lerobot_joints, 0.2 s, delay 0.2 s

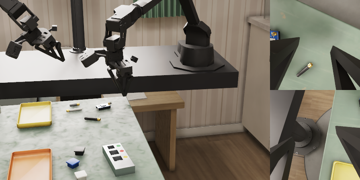R joints 49 14 100 38 56 91, 279 -58 949, -23 52 -82, 88 47 5, 52. L joints 41 38 65 0 82 -36, 443 137 886, -6 6 -100, 97 22 -5, 40. Camera 1590 52 1331, -93 10 -36, 11 99 -1
{"right_j1.pos": 49.0, "right_j2.pos": 14.0, "right_j3.pos": 99.6, "right_j4.pos": 38.0, "right_j5.pos": 56.5, "right_j6.pos": 91.2, "right_grip.pos": 79, "left_j1.pos": 41.2, "left_j2.pos": 38.3, "left_j3.pos": 65.0, "left_j4.pos": -0.2, "left_j5.pos": 81.6, "left_j6.pos": -36.1, "left_grip.pos": 61}

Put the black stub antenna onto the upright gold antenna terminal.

{"right_j1.pos": 48.7, "right_j2.pos": 13.5, "right_j3.pos": 101.1, "right_j4.pos": 40.9, "right_j5.pos": 54.8, "right_j6.pos": 92.8, "right_grip.pos": 79, "left_j1.pos": 45.7, "left_j2.pos": 48.6, "left_j3.pos": 51.2, "left_j4.pos": -1.0, "left_j5.pos": 83.8, "left_j6.pos": -54.5, "left_grip.pos": 61}
